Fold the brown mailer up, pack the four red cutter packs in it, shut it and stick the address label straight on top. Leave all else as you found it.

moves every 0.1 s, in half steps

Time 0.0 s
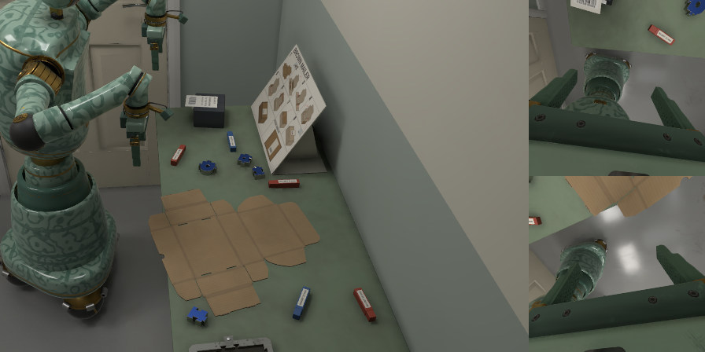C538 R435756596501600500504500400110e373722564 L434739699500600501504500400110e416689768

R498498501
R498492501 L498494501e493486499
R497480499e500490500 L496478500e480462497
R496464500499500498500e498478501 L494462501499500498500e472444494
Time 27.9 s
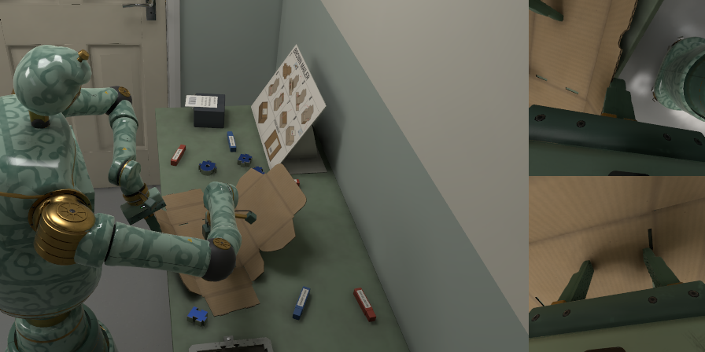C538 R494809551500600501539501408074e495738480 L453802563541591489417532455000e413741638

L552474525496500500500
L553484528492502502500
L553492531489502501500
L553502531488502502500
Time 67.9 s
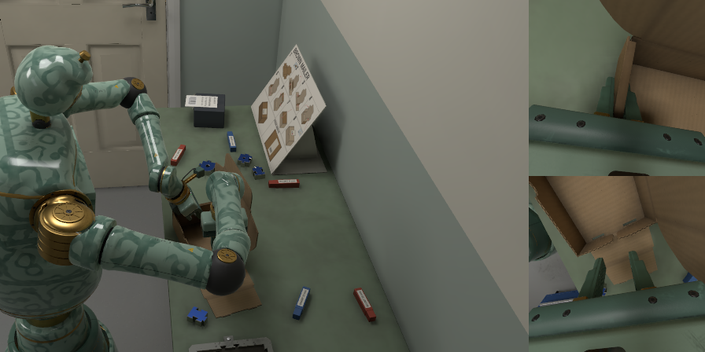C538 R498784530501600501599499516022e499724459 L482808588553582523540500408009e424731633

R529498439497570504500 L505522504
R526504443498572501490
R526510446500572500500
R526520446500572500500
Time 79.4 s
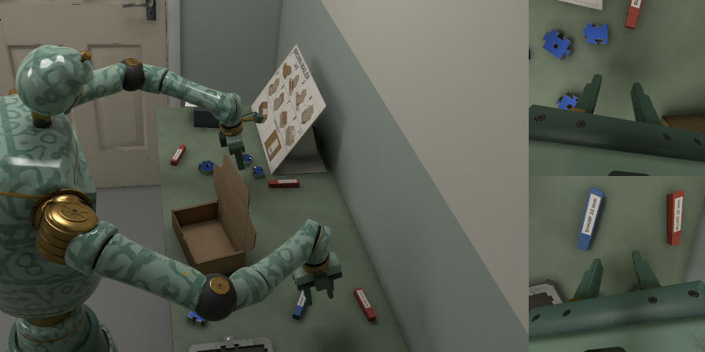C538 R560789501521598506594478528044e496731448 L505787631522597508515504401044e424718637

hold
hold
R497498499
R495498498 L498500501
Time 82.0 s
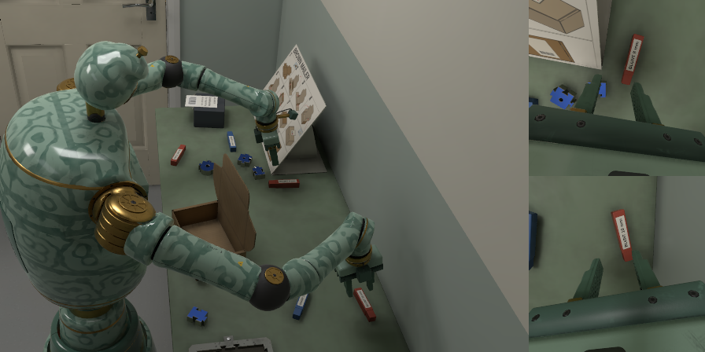C538 R586790510521598506594478527044e522731456 L532788639522597508515504401044e450719645

hold
hold
hold
R516526512 L506522490
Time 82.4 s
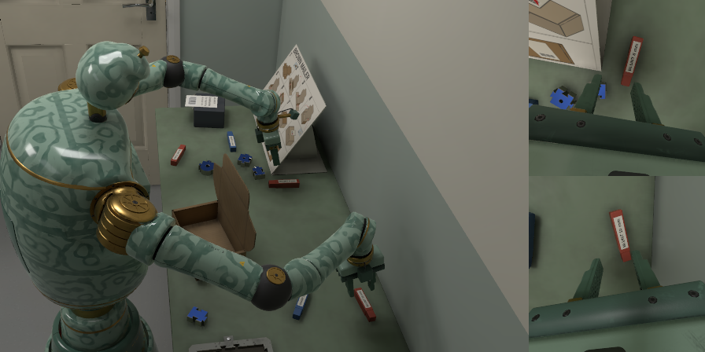C538 R587790510522597506594478527044e523731456 L533787639523597508515504401044e451719646

R531554524500498500496 L515546481
R526570523 L520556478
R516568512 L517556480502500499496
R505548504 L508556485
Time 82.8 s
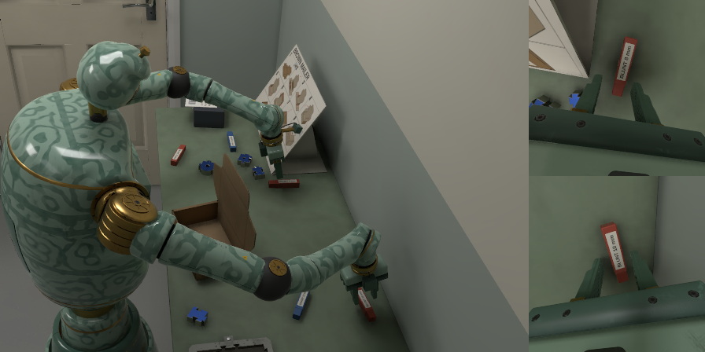C538 R592804514521598506593478528040e523737468 L536799635522597508515505401040e455725640

R501524502 L502554492
R500510500 L501540497499500498500
L502524499
hold
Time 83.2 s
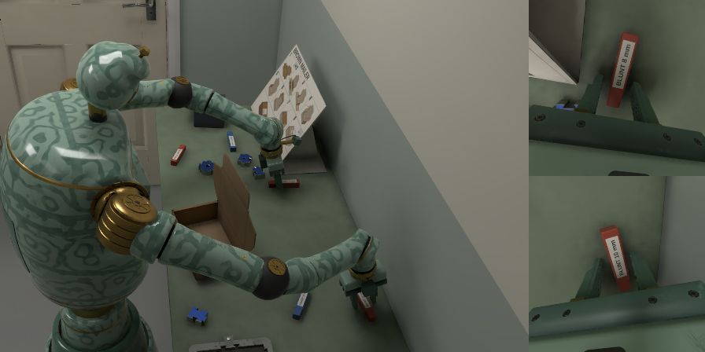C538 R592807514521598506593478528040e523739469 L537808634523597508515504401040e457731637

L497500499
L498498501
R498498501500500500474
hold
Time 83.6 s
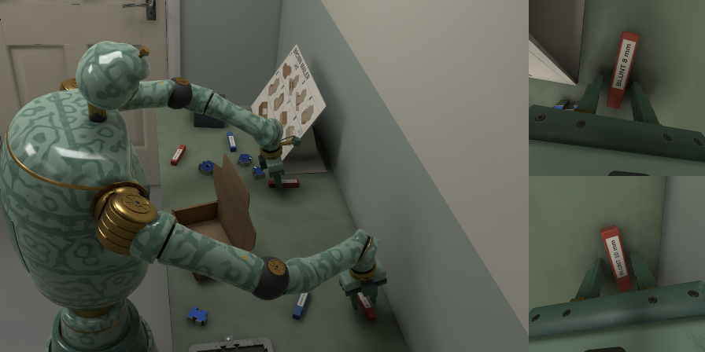C538 R592807514521598506593478528029e523739469 L537809634523597508515504401040e457731637

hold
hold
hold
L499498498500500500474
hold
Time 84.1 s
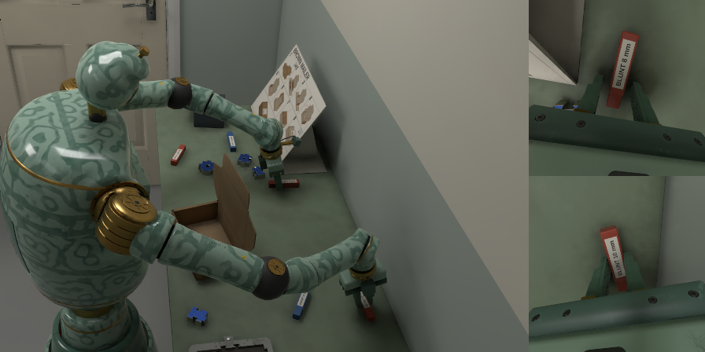C538 R592807514521598506593478528021e523739469 L537809634523597508515504401035e457731637

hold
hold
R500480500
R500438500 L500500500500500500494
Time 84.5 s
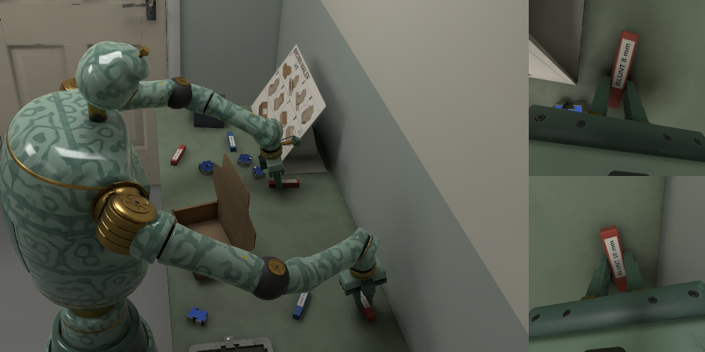C538 R592805514521598506593478528021e523738469 L537809634523597508515504401020e457731637

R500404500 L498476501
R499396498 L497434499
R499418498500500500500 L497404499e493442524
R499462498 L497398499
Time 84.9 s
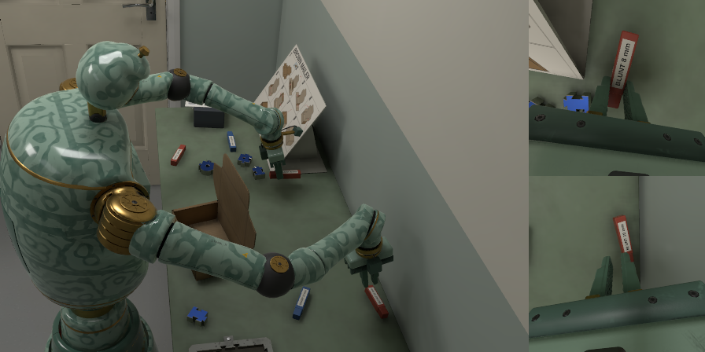C538 R592785514522597506593477528014e525730464 L537796634524597508515505401020e455724641

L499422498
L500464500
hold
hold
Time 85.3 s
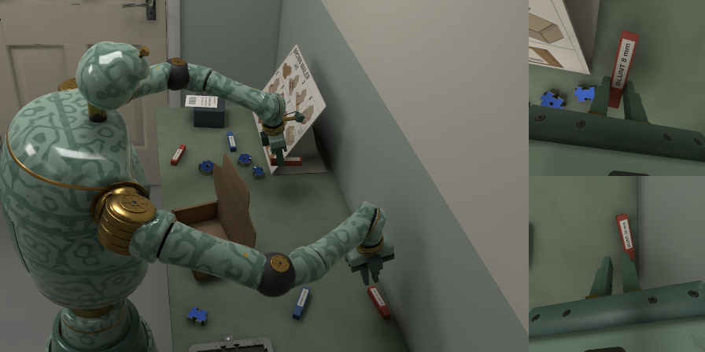C538 R592785514522597506593478528014e525730464 L537786634523597508515504401020e455718642

R494498454496494502507
R489498406495488503514
R487498389495486503500 L499496498
R486498392493486504506
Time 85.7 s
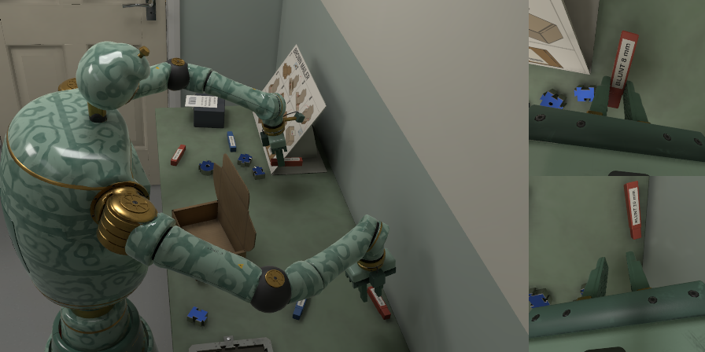C538 R591784498520598504591480536028e522730451 L537786634523597508515504401020e455718642

R487496394493484504500
R488496396493486504507 L498500501
R487496394493486504500
R486500392492486502504
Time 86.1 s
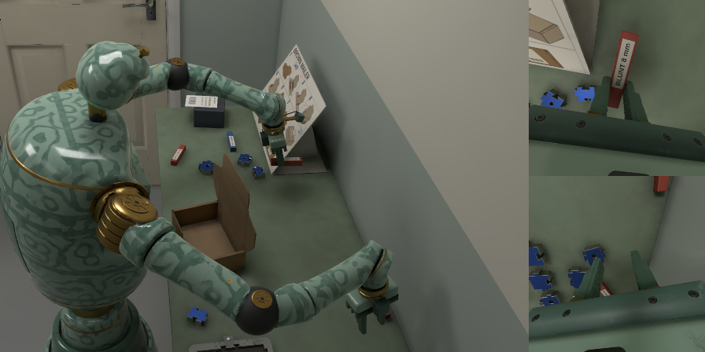C538 R588784475518598501587484547041e516728437 L537786634523597508515504401020e455718642

R487506394492486502500
R488516396493486504500
R488530400495486503500
R489540411495488503500
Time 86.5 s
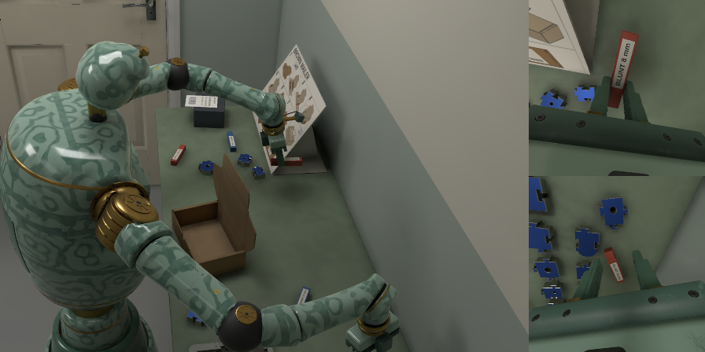C538 R585788452516599498581488557045e509727427 L537786634523597508515504401020e455718642

R494528446
R498508483
hold
hold
